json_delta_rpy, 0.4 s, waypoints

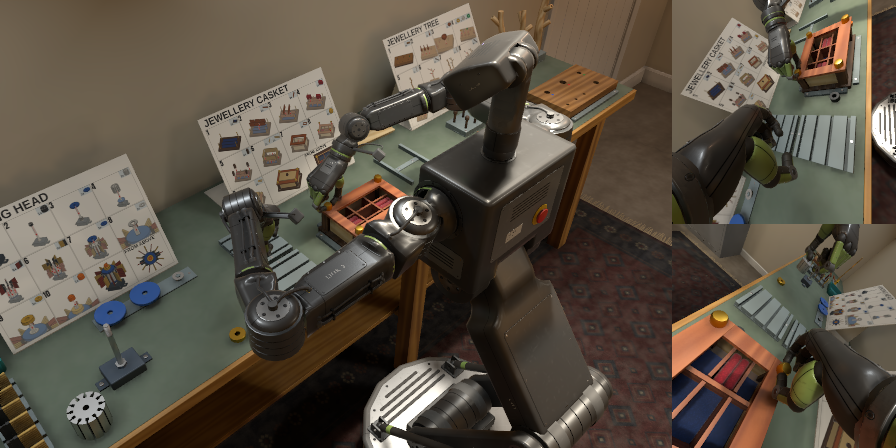R 431 90 82, 1 6 -100, -10 99 6, 7, tips 18 31 106, 18 62 108, 6 43 68, -9 40 61, -21 40 55. L 353 323 159, 0 -1 -100, -64 77 -1, 16, tips 17 -25 107, 18 -69 107, 6 -43 74, -10 -41 66, -21 -39 60. Base. Camera -510 877 1125, 56 -49 -67, -66 -75 -1

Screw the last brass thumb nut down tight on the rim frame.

{"right": {"position": {"x": 0.5, "y": 0.3, "z": 0.1}, "rotation": {"roll": -0.3, "pitch": 2.2, "yaw": -29.7}, "grip": 0.00, "thumb": {"thumb_x": 0.3, "thumb_y": 8.0, "thumb_z": -3.5}, "index": {"index_x": 1.5, "index_y": -9.5, "index_z": -4.6}, "middle": {"middle_x": 0.0, "middle_y": 0.0, "middle_z": -4.4}, "ring": {"ring_x": -0.5, "ring_y": 0.4, "ring_z": -3.6}, "little": {"little_x": -0.3, "little_y": 0.7, "little_z": -2.9}}, "left": {"position": {"x": 0.4, "y": 0.5, "z": -0.3}, "rotation": {"roll": 0.1, "pitch": 0.0, "yaw": 0.0}, "grip": 0.17, "thumb": {"thumb_x": 0.8, "thumb_y": 0.6, "thumb_z": -0.1}, "index": {"index_x": 0.0, "index_y": 0.1, "index_z": -0.1}, "middle": {"middle_x": 0.0, "middle_y": -0.3, "middle_z": -0.4}, "ring": {"ring_x": 0.0, "ring_y": -0.1, "ring_z": 0.1}, "little": {"little_x": 0.2, "little_y": 0.1, "little_z": 0.0}}, "base": {"forward": 0.0, "left": -0.1, "turn_left": 0.0}}
